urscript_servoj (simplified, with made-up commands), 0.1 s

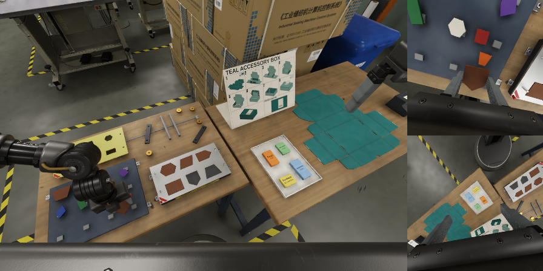R joints -14 141 27 128 -58 39 158, 383 -362 484, 0 0 -100, 0 100 0, 110. L joints 70 48 -117 127 -62 -36 12, 299 303 56, 0 0 -100, 49 -87 0, 51. Torso joints 865. Base. Head 0 54. Camera 123 0 743, 58 0 -81, 0 -100 0
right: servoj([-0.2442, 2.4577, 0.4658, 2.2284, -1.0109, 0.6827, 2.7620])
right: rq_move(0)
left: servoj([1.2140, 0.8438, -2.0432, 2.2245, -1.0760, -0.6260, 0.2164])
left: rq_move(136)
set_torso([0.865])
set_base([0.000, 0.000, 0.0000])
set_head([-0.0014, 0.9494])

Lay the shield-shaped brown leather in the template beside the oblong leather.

right: servoj([-0.2423, 2.4565, 0.4661, 2.2303, -1.0108, 0.6832, 2.7632])
left: servoj([1.2546, 0.6383, -2.0275, 2.1702, -1.1478, -0.5673, 0.3915])
left: rq_move(146)
set_base([0.000, 0.000, 0.0003])
